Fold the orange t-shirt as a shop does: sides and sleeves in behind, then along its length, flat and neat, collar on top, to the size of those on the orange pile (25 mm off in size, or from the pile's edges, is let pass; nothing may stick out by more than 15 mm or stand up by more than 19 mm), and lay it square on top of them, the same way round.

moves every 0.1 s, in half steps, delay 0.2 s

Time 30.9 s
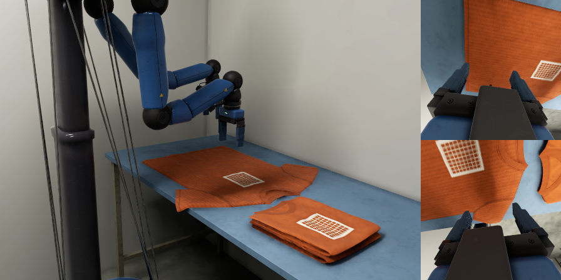C515 R521607638500600500557500418094e458572596 L504606752500600500557500418094e437555710

hold
R502500498500498500500 L494500500500502500500
R504502494500492500500 L486502501500508500500
R505504490500486500500 L474506499500514500500
R507506488500482500495 L464506500500518500495
R511508483500476500500 L456508500500524500500
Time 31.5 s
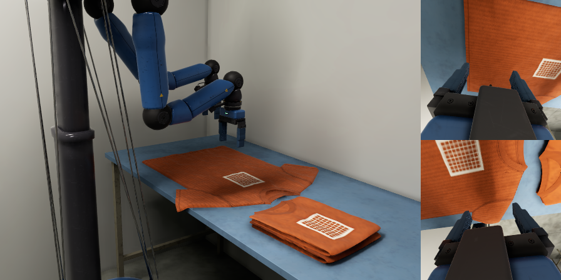C515 R522607636500600500561500421094e458572595 L501607752500600500552500415094e435557709

R513510479500472500500 L450512499500528500500
R515512479500470500500 L446514499500530500500
R515512479500470500496 L446514499500530500496
R513512481500470498500 L448516499500530500500
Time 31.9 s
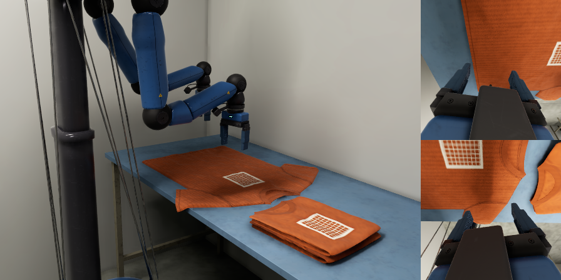C515 R525610632500600500576501435089e458572595 L491609752500600500533500406089e426562706

R513514481500470498497 L450516501500530502497
R513516481500470500500 L454516500500530502500
R513516481500470500500 L456516498500530500500
R511516483498470500500 L458518496500530500500
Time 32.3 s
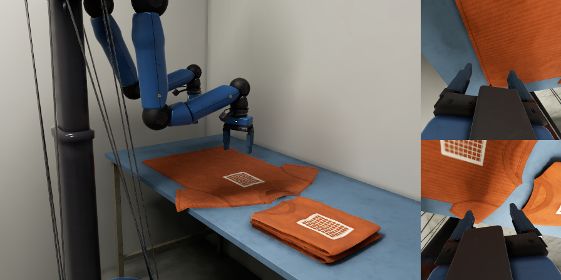C515 R528613628500600501589500455082e458572595 L479613752500600500510500401082e418566702

R511516483498470500495 L458518498500530500495
R511516485500468500500 L460518498500532500500
R509516486500468500500 L464518496500532500500
R509516488500470498500 L468518494500530500500
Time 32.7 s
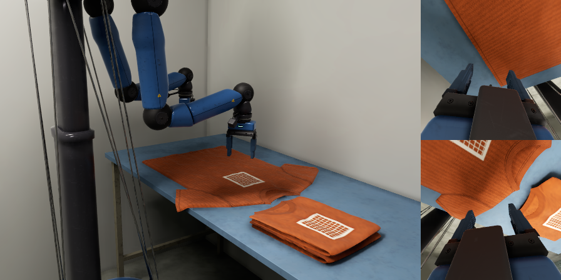C515 R531617624499600500598501478077e458572595 L470617752500600500486500401077e411569699

R509518488500470498496 L468520494500530502496
R509522488500470500500 L468524494500530500500
R509528486500470500500 L463530490500530500500
R511534485500470500500 L461534490500530500500
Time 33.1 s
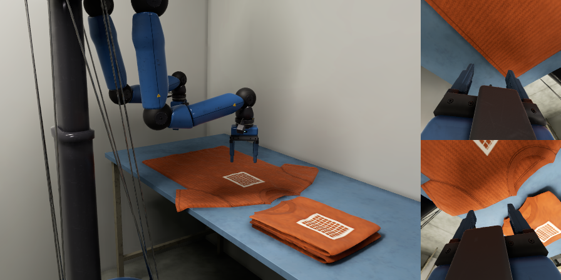C515 R533621622500600500600500502073e458572595 L463621750500600500463500407073e406570695

R511536485500470500496 L463536490500530500496
R509536488500470500500 L465538490500530500500
R509540488500470500500 L467540490502530500500
R507542488500470498500 L469542490502530500500
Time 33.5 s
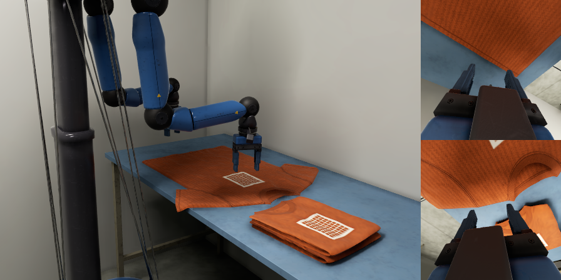C515 R536629618499600500597501525069e459572595 L455630748500600499442500419069e400571690

R505544490500470498497 L473544489500530500497
R506542492500472500500 L480542493500528500500
R506536494500476500500 L484536493500524500500
R504528496500480500500 L488528495500520500500
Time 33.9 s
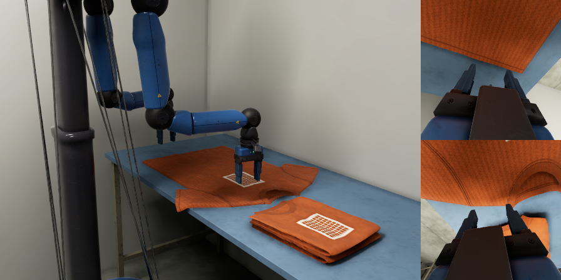C515 R537639616500600500588500547066e461572595 L449639746500600500425500434066e396572686

R502520498500486500500 L494520496500514500500
R500512500500492498500 L496512498500508500500
L498504498
R500500500500500500500
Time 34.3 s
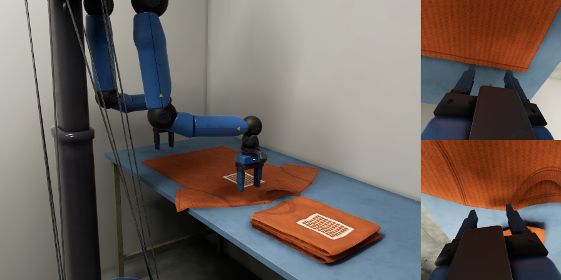C515 R538644616500600500582500557066e462572595 L447644745500600500418500443066e396572685

hold
R500500500
R500504500 L502504500
R500512500 L502512500
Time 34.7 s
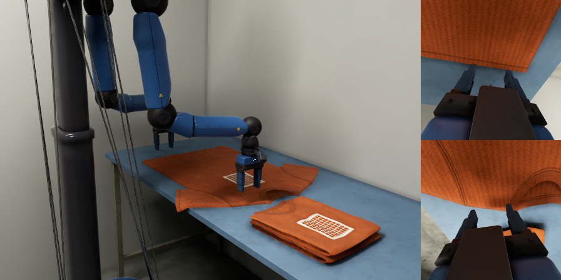C515 R538644616500600500582500557066e462572595 L447644745500600500418500443066e396572685

R500516500 L500516500
R500518498 L500518500
R500518498 L502518500
R500516500 L502516500
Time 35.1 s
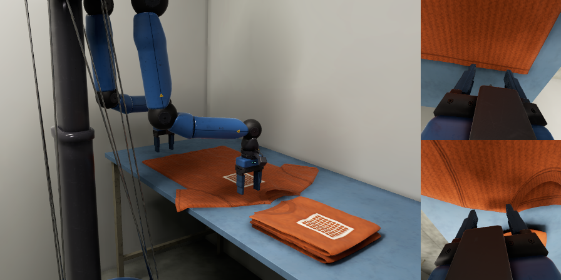C515 R538648615500600500582500557066e462572595 L447648745500600500418500443066e396572686

R500516500 L502516498
R502518500 L502518500
R500518498 L500518500
R500516498 L500516498
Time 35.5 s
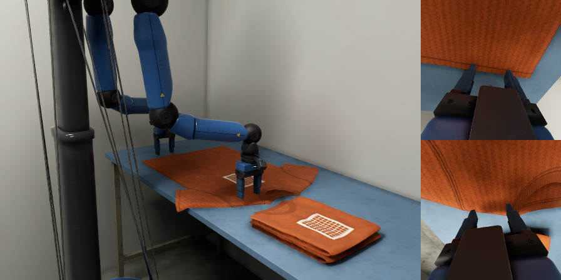C515 R538652615500600500582500557066e464571596 L448652745500600500418500443066e397572687

R500512500 L500512498
hold
L500500500
hold
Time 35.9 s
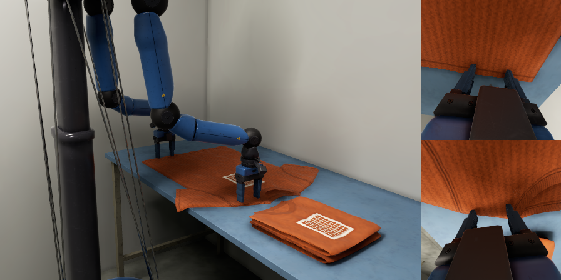C515 R538654615500600500582500557066e464571596 L448654745500600500418500443066e397572687

hold
L500500500
R500502500
L500502500
R500502500 L500504500
R500504500 L500504500
R500506500 L500504500
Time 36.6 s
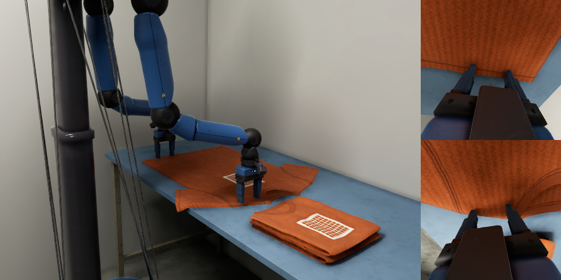C515 R538655615500600500582500557066e464571596 L448655745500600500418500443066e398572687

R500506500 L500506500
R500506500 L500506500
R500506500 L500506500502500502500
R500504500 L500506500
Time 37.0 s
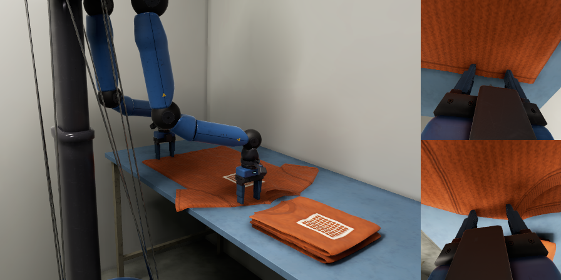C515 R538656615500600500582500557066e465571596 L448656745500600500418500443066e398572688

R500504498 L500504500500500500497
R498506498500500500497 L500504500500500500496
R498506500 L498506500500500500509
R498506500 L498508500
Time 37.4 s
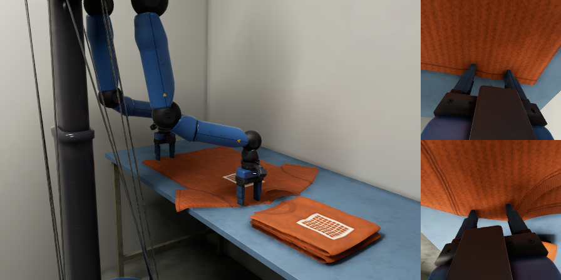C515 R538657615500600500582500557066e465571596 L448657745500600500418500443066e398572688

R500500500 L500500500500500500490
hold
hold
hold
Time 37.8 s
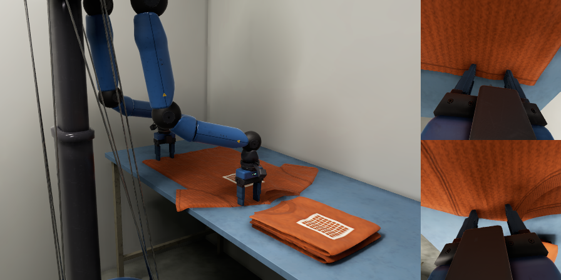C515 R538657615500600500582500557063e466571596 L448657745500600501418500443065e398572688

R498500500500500500503 L500500500500500500505
R500500500500500500503
R500500500500500500503
R500500500500500500503
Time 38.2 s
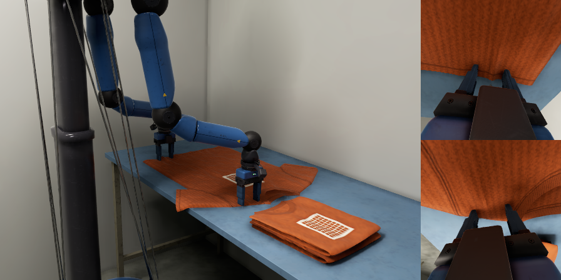C515 R538657615500600500582500557063e465571596 L448657745500600501418500443056e398572688

R500500500500500500497
hold
R500500500500500500490
hold
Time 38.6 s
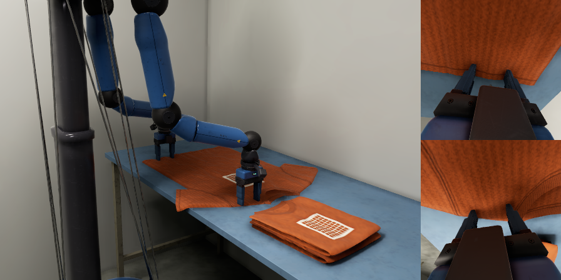C515 R538657615500600500582500557063e465571596 L448657745500600501418500443065e398572688

R500500500500500500509
hold
hold
hold
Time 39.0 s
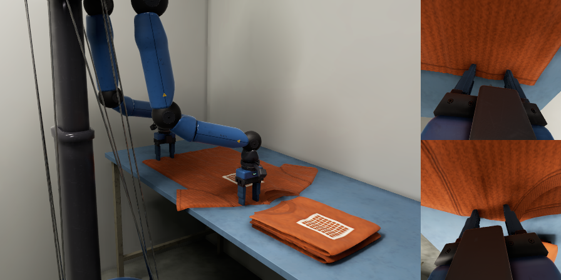C515 R538657615500600500582500557056e465571596 L448657745500600501418500443065e398572688

hold
R500502500498500500497 L500500500500500500490
L498502500
R498504500 L498506500
R498506498500500502496 L500508498
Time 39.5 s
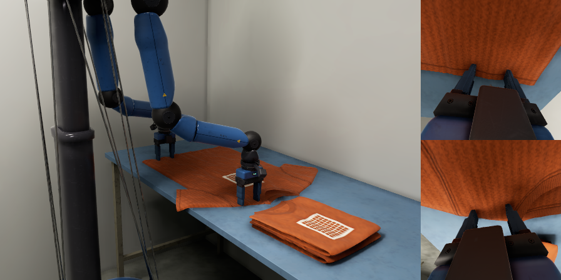C515 R538657615500600500582500557064e466571596 L448657745500600501418500443065e398572688

R498506498 L500508498
hold
hold
R500508500
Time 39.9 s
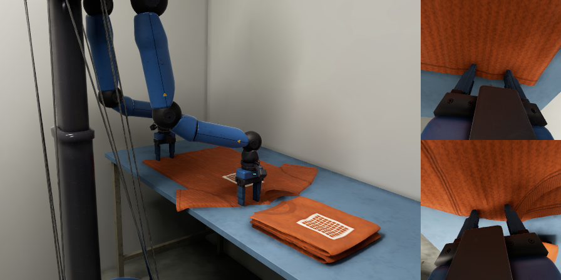C515 R538658615500600500582500557060e466571596 L448657745500600501418500443065e398572688

hold
R498506500500500500503
L500506500
hold
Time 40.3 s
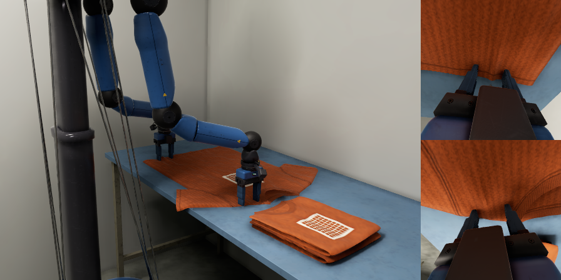C515 R538658615500600500582500557060e466571596 L448657745500600501418500443055e398572688

hold
hold
R500506500498500500494 L500508498500500500496
hold
L500506498498500500495
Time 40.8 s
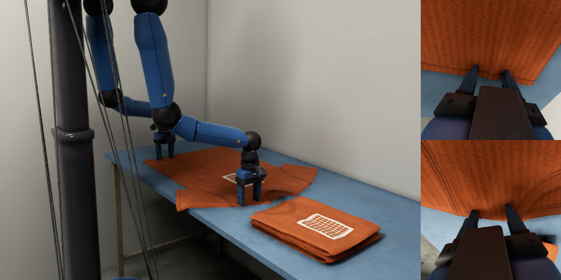C515 R538658615500600500582500557063e466571596 L448657745500600501418500443055e398572688

hold
L500508500
hold
R498508500500500502495 L500506500500500500496
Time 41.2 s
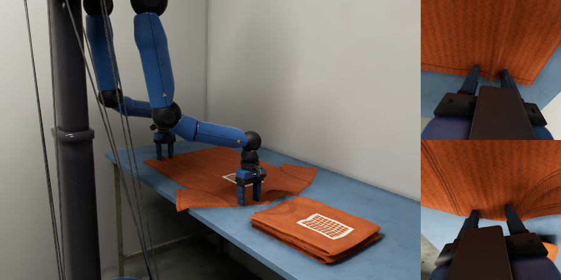C515 R538658615500600500582500557057e466571596 L448657745500600500418500443050e398572688

hold
R498506500500500500494 L500506500500500500495
hold
R498506498498500502495 L498508498500500500495
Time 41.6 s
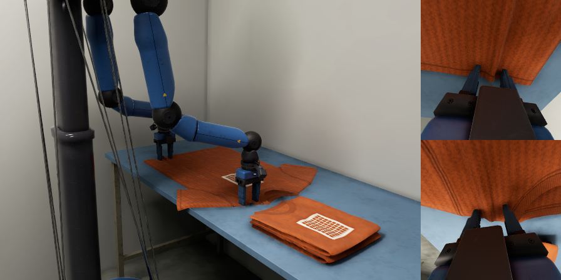C515 R538658615500600500582500557047e466571596 L448657745500600501418500443042e398572688

L498506498
R500508500500500500494 L498506498498500500495
hold
R498506498498500500495 L500506500500500500495
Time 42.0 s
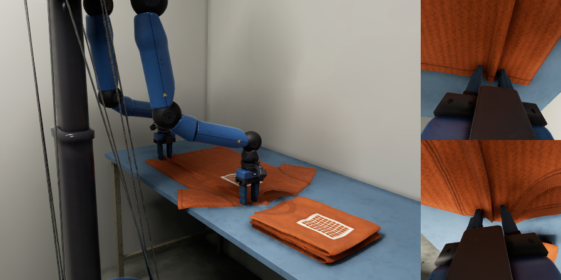C515 R538658615500600500582500557037e466571596 L448657745500600501418500443033e398572688

hold
R498506500500500502494 L500508500500500502495
hold
R500506500498500500495 L500506498500500500495
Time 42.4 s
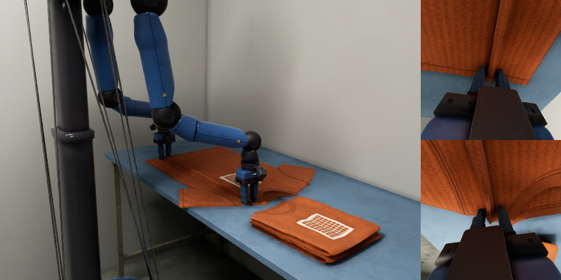C515 R538658615500600500582500557026e466571596 L448657745500600501418500443023e398572688

R498506500498500500500
R498506500500500500495 L500506500498500500495
hold
R500506498498500502494 L500506498500500500495
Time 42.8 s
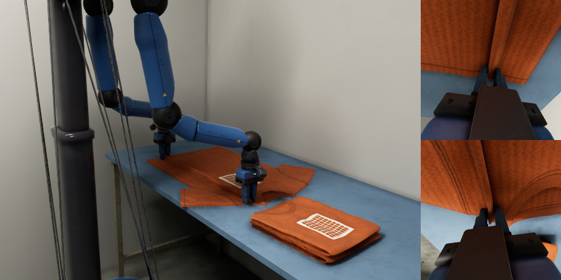C515 R538658615500600500582500557016e466571596 L448657745500600501418500443014e398572688

hold
R498506500500500500497 L500506500500500500497
hold
R498506500500500500497
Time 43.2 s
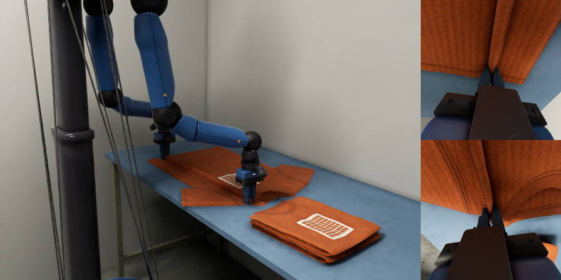C515 R538657615500600500582500557007e466571596 L448657745500600501418500443006e398572688

hold
hold
L500508500
hold
L500506498
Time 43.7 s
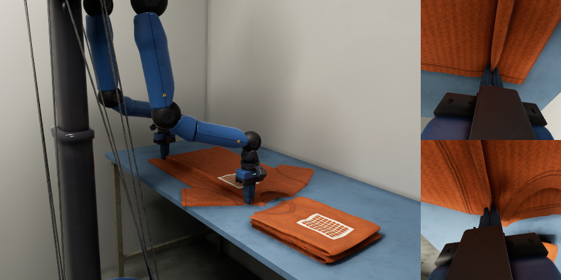C515 R538658615501600500582499557005e465571596 L448657745500600501418501443005e398572688

R498506500498500502500
L500506500
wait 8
L500508500
hold
L500506500
hold
hold
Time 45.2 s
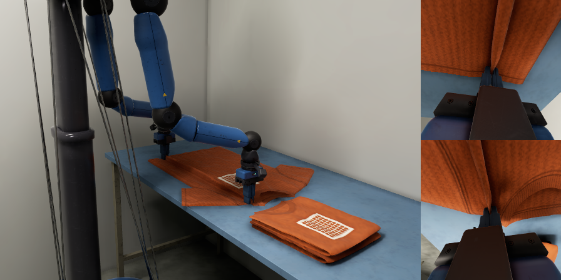C515 R538658615500600500582500557005e466571596 L448657745500600501418500443005e398572688

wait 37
R498496500 L500498500
R498486500 L500488500
R502474500 L500476500
R502464500 L498466500498498500500
R500454498502500500500 L498456500
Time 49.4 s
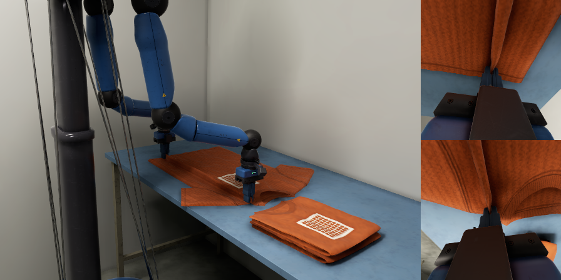C515 R538654615500600499582501557005e464571596 L448655745500600501418500443005e397572687

R500448498502500498500 L498448500500500500500
R504446500504500496500 L502446502504500496500
R506446504506500494500 L506446506506500492500
R508446506504500494500 L508446508506500492500
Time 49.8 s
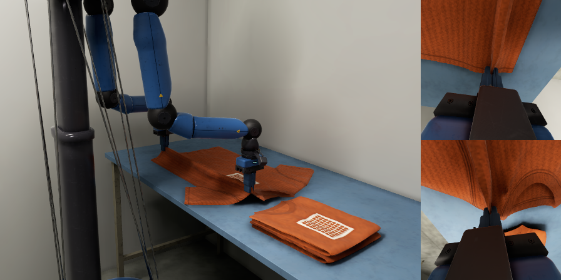C515 R538643615502600502582498557005e461572595 L448644745501600501418502443005e395572685

R510448505504500494500 L508446508504500494500
R512448505506500494500 L508448510504500494500
R512448505506500494500 L510450509504500494500
R510454505504500494500 L508454508504500496500
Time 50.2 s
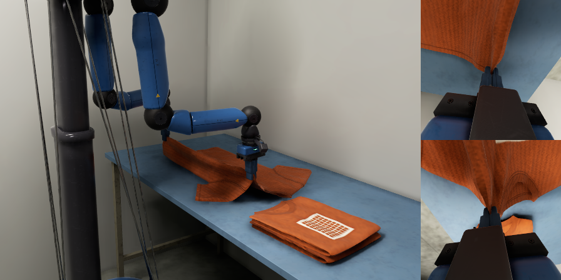C515 R541631617507600505582491557005e459572594 L450631747507600505418509443005e394572683

R508462504502500496500 L506462506504500496500
R506470502502500498500 L506470504
R506478502502500498500 L504480504502500498500
L502490502
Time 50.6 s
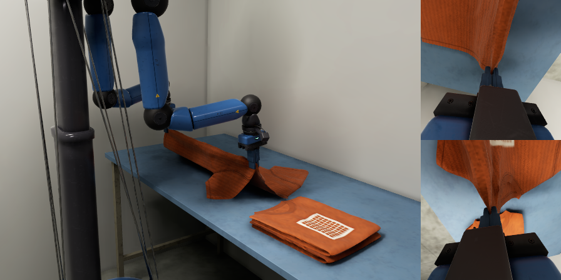C515 R542622617510599508581487557005e459572594 L451623748510599507419512443005e394572683

hold
R500500500
hold
hold
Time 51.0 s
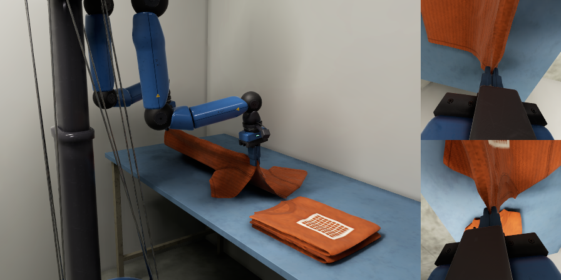C515 R543621618511599508581487557005e459572594 L452622748511599508419513443005e394572683

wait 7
R502490502500500498500 L502490504502500498500
R506480504502500496500 L506480506502500496500
R510470507504500494500 L510468507504500494500
R514460509506502492500 L515460511506500494500
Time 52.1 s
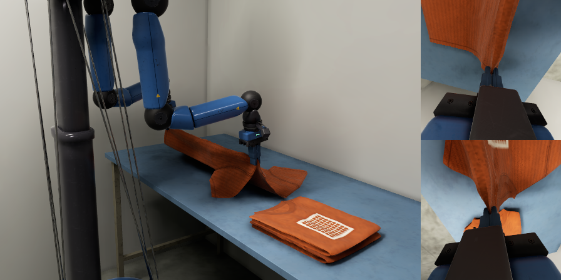C515 R544619618512599509581485556005e459572594 L452620749513599508419515443005e394572683

R517450511507502490500 L519452513506500492500
R519444513507500490500 L523444515507500490500
R521442515507500490500 L523440517509500490500
R521442515507500490500 L521440515507500490500
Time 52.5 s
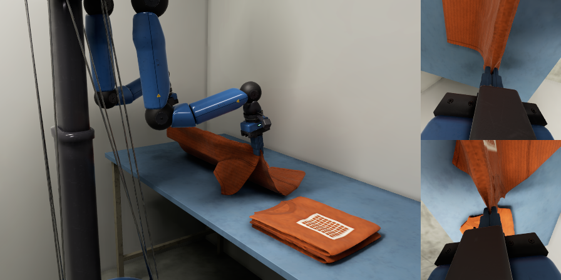C515 R547609621519597513580476555005e461572595 L457609752519597513420523444005e395572685

R523440515507500488500 L523440515507500488500
R523440515507500488500 L523440515507500488500
R521442515507500490500 L521442515507500490500
R521440515507500490500 L521440517507500490500
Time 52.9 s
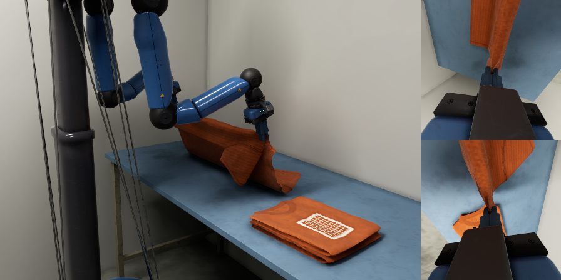C515 R552596624528594519578467553005e464571596 L462596755527594519423533446005e398572688

R521440515507500488500 L523440515507500488500
R521440515507500488500 L523440515507500488500
R521440515507500490500 L521440515507500490500
R521440515507500490500 L521440515507500490500
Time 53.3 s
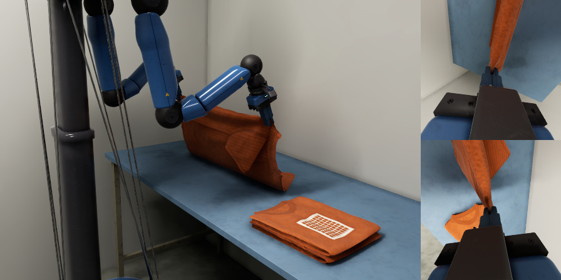C515 R557582628536590524574457551004e469571597 L467582758536590524426543448005e402571692

R521440515507500488500 L521440515507500490500
R521440513507500488500 L521440517507500490500
R521440513507500490500 L521440515507500490500
R523440515507500490500 L521440515509500488500
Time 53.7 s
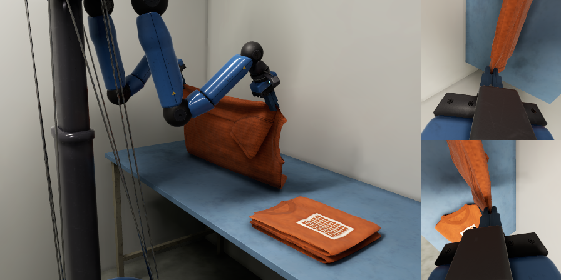C515 R561569631543585529570448548004e476569599 L471569762542586529430551451005e406570698

R523440515507500488500 L523440515509500488500
R521438513507500488500 L521438515507500490500
R521438513507500490500 L521438515507500490500
R521440515507500490500 L521440515507500490500
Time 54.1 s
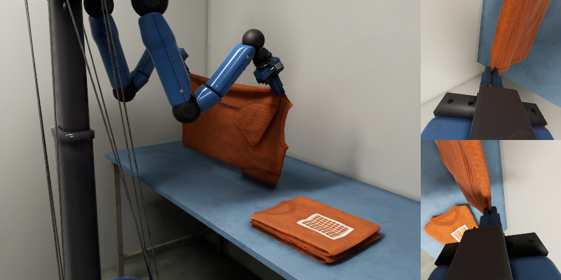C515 R566555634550580534566440545004e484567601 L476555765550580534435560454005e412567704

R521440515507500488500 L521440515507500490500
R521438515507500488500 L521438515507500490500
R521438515507500490500 L519438515507500488500
R521438513507500490500 L519440515507500488500
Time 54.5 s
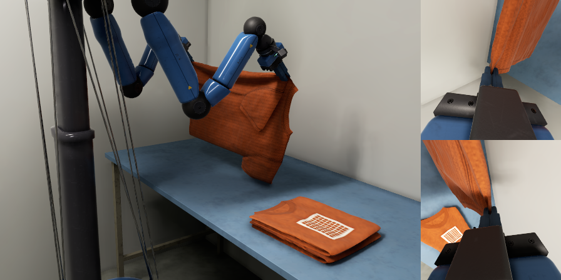C515 R571542638557573538560432542004e492563603 L481542769556574539440568458005e418564711

R521438513507500490500 L519440515507500490500
R519440513507500490500 L521440513507500490500
R517448511507500490500 L519446511508500492500
R514456509506500492500 L515454511506500492500
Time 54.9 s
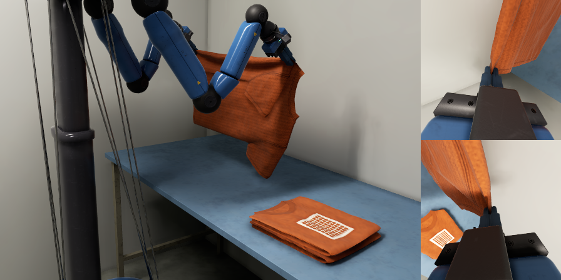C515 R576528641562567542555425538004e501558606 L486529772562566542446575462005e424559717

R512466507504500494500 L508466508504500494500
R508474506504500494500 L504476506504500496500
R502486502 L502486504
hold
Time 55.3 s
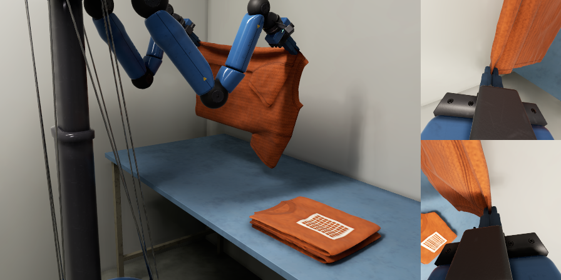C515 R579521643565562544551422535004e505555607 L488521774565562544449578465005e427556721

hold
R500498498
hold
hold
